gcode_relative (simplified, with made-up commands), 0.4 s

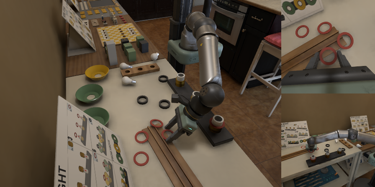R 660 -440 840, -13 -55 -82, -94 33 -7, 54. Base. Camera 1051 -658 1424, -73 21 -65, 30 95 -3

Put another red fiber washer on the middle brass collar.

G91 G1 X-1.2 Y2.5 Z12.3 A0.2 B0.3 C0.0 S51.0
